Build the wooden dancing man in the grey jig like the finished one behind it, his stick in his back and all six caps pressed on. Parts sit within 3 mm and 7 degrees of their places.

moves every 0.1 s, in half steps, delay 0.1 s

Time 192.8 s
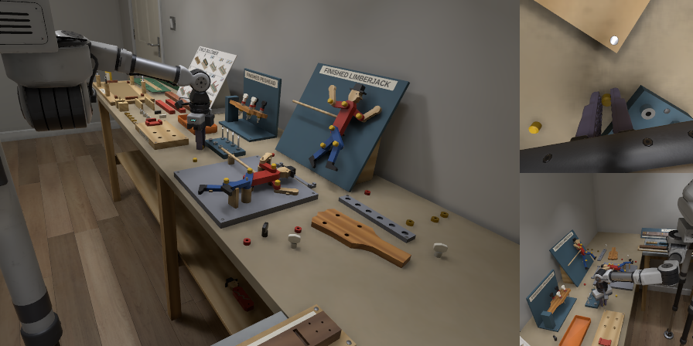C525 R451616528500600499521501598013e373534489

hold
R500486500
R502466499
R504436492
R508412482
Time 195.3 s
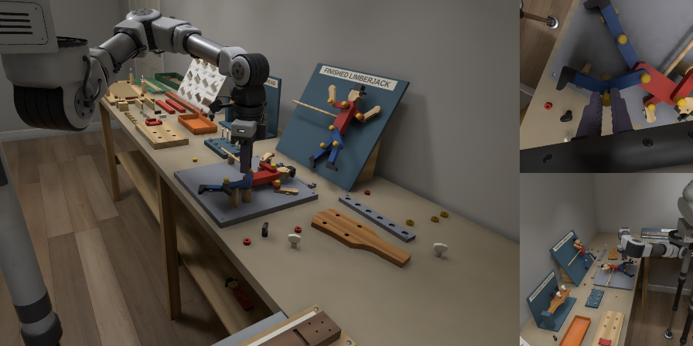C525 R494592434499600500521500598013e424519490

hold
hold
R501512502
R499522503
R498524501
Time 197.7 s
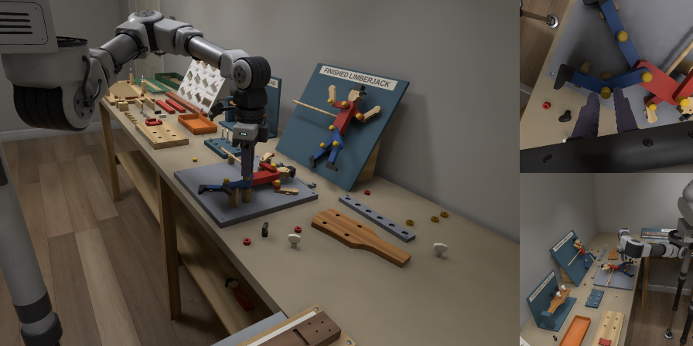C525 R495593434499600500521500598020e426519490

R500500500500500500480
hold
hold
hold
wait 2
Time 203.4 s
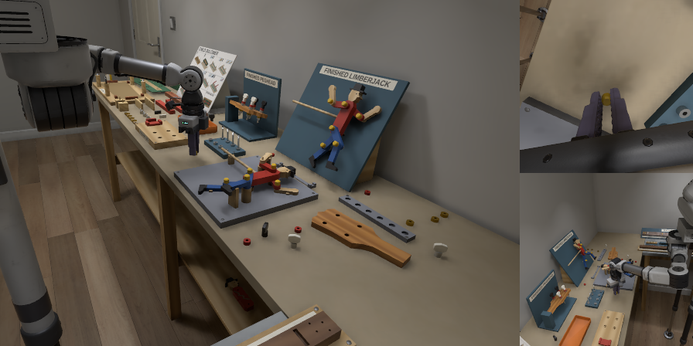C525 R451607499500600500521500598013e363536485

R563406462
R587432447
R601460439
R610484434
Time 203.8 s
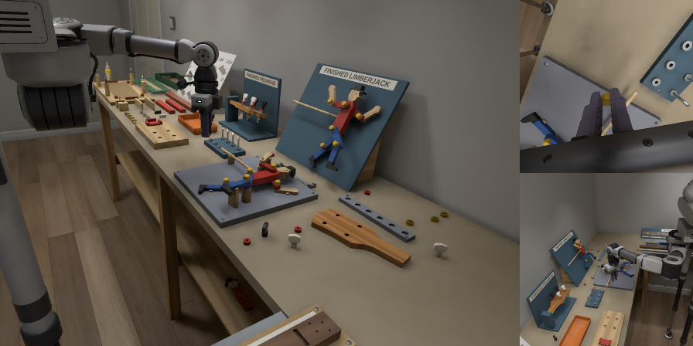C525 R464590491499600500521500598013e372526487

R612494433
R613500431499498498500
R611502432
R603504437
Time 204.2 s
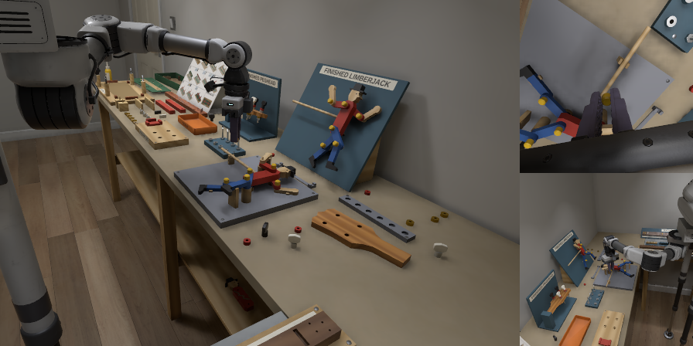C525 R490589476499600499521501598013e402524493

R590506444
R563510462
R535514479
R511512494
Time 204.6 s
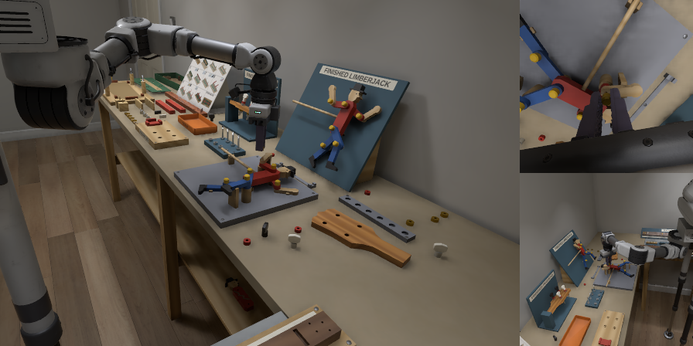C525 R503591469499600500521501598013e416524493

hold
hold
hold
R500510500
R499520498
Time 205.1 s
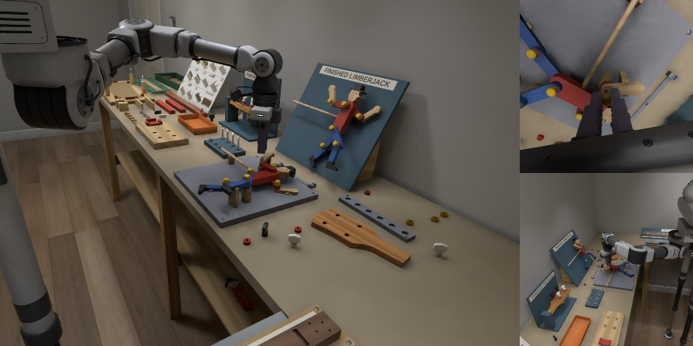C525 R504592468500600499521501598013e417525493

R499524498
R500520500501500502500
R500512500
hold
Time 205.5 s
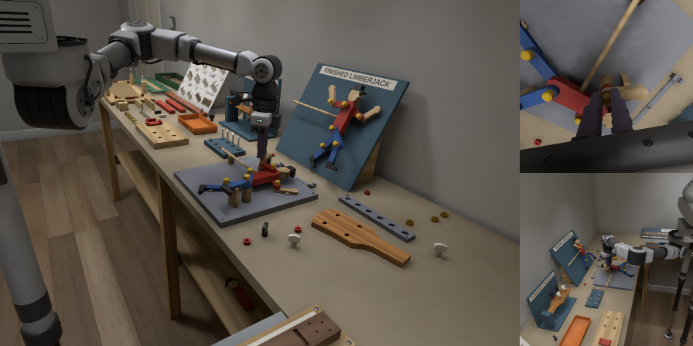C525 R504596468499600499521501598013e418526493

hold
R500502500500500500510
R500502500500500500508
hold
hold
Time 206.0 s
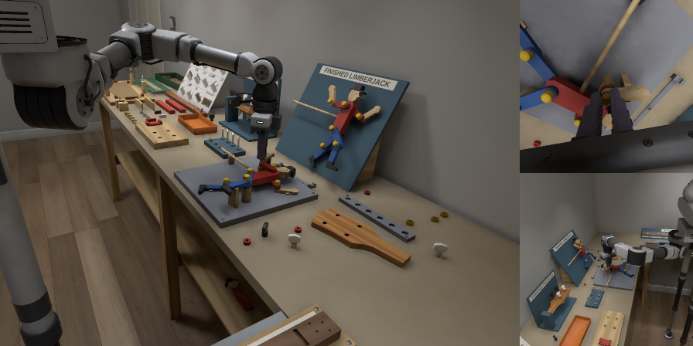C525 R504596468499600500521500598018e418527493

R500498500
R500492500
R500484500
R504482499
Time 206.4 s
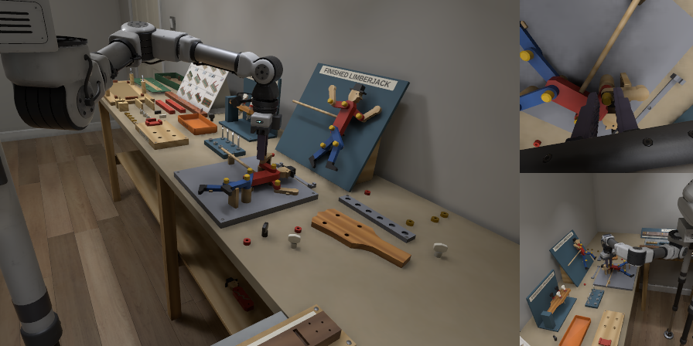C525 R504596468499600500521501598021e418526493

R506484500
hold
hold
hold
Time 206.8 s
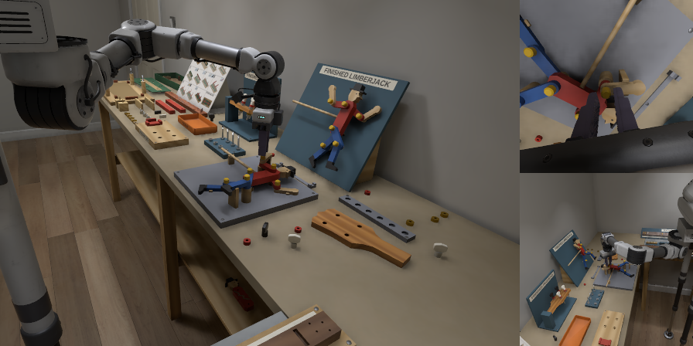C525 R504593468499600500521501598021e419525493

R499500498500500500480
hold
R500500500
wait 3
R500504500
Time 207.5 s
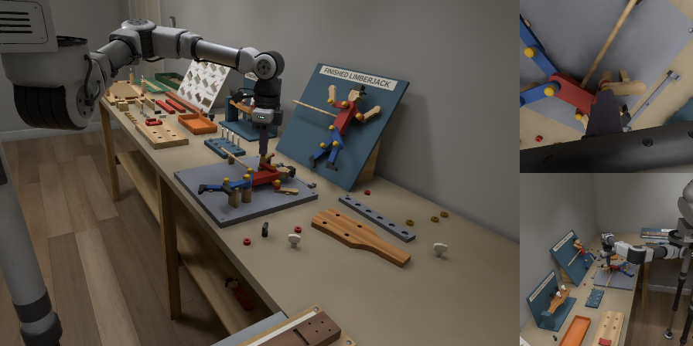C525 R504593468499600500521501598000e419525493

R500512500
R500518500
R500518500
R500522500
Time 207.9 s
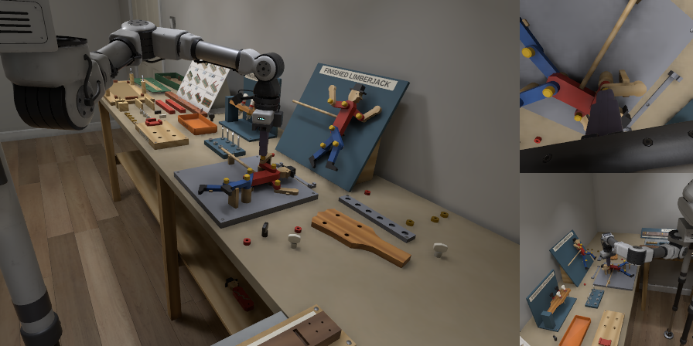C525 R504594468499600500521500598000e419526493

hold
hold
R500506500
R500486500
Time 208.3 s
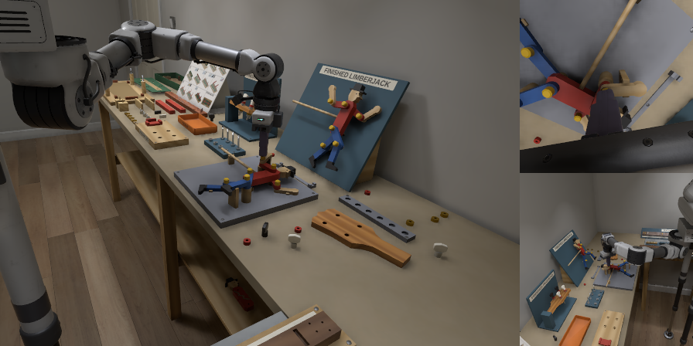C525 R504594468499600500521500598000e419526493

R500446500e494482496
R497404497500500500540
R483384487500500500540
R464390477500500500540
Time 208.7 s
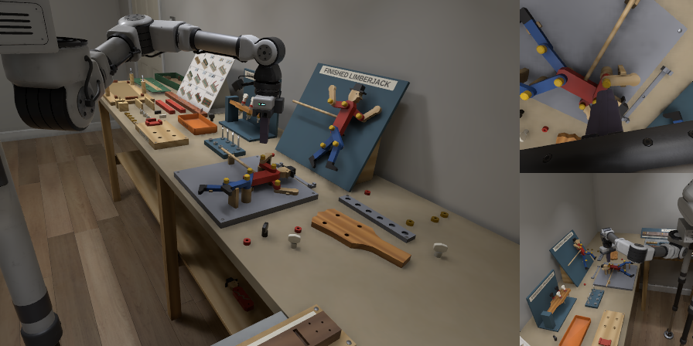C525 R504582467499600500521500598000e418522492

R439426463498500501540
R423462452498500501540
R431490457498500501540
R453498470500500500540
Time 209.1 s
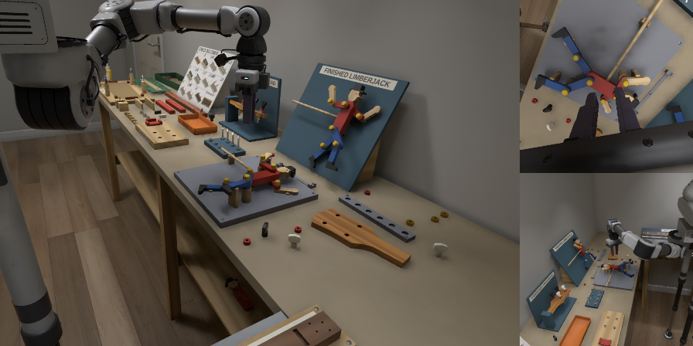C525 R492568460499600499521501598031e409514490

R478502487501500502540
R492502495501500502528
hold
hold
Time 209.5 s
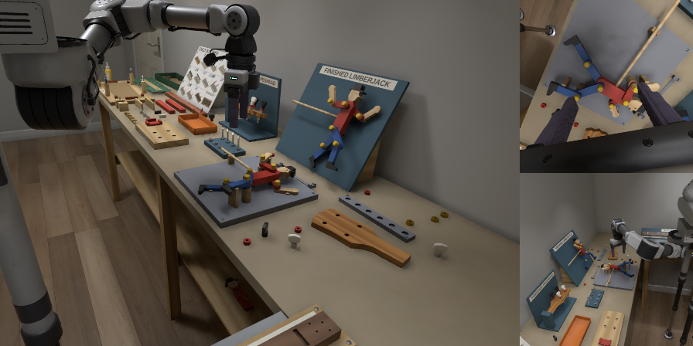C525 R487568457499600500521500598081e404513490

hold
hold
hold
hold
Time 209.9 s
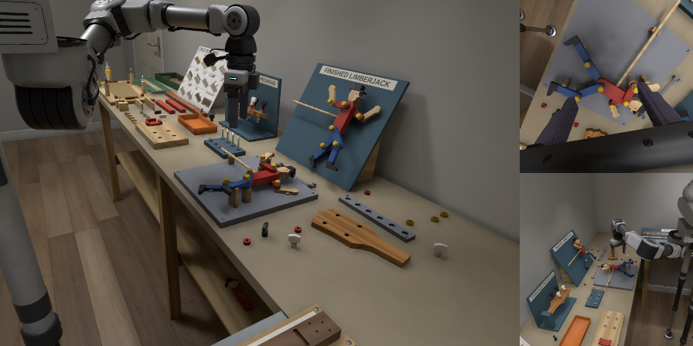C525 R487568457499600500521500598081e404513490

hold
hold
hold
hold
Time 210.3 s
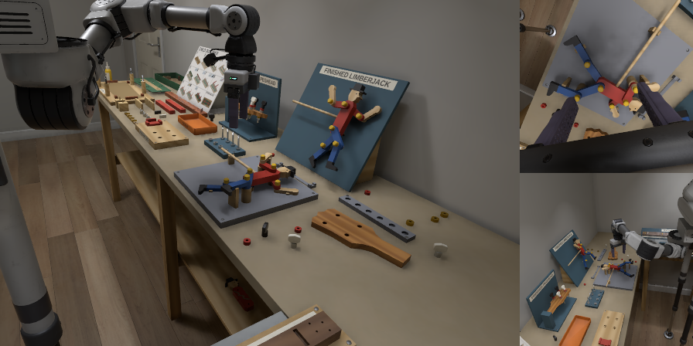C525 R487568457499600500521500598081e404513490

done
